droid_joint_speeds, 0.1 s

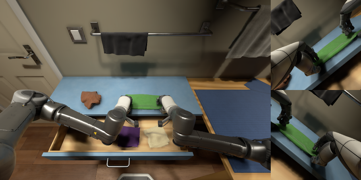R joints 24 50 -66 131 -18 -71 79, 523 -148 847, 37 7 -93, 91 15 38, 24, tips 15 30 134, 25 71 135, 7 71 135, -11 71 131. L joints 56 40 -100 127 -12 -89 107, 522 39 846, 37 -6 -93, -92 14 -37, 23, tips 15 -31 134, 25 -70 135, 6 -70 136, -11 -71 131. Torso joints 714. Base. Head 0 47. Camera 134 -1 1412, 68 0 -73, 0 -100 0

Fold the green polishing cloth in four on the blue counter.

[0.11, 0.07, -0.08, 0.05, 0.12, -0.06, 0.07, 0.72, 0.000, 0.000, 0.000, 0.000, 0.000, 0.000, 0.000, 0.000, 0.000, 0.000, -0.009, 0.000, 0.11, 0.03, -0.06, 0.04, 0.15, 0.03, 0.07, 0.75, 0.007, -0.014, 0.000, 0.000, 0.019, 0.000, 0.000, 0.016, 0.000, 0.000, 0.019, 0.000, 0.001, 0.000, 0.000, 0.00, 0.00, 0.00]
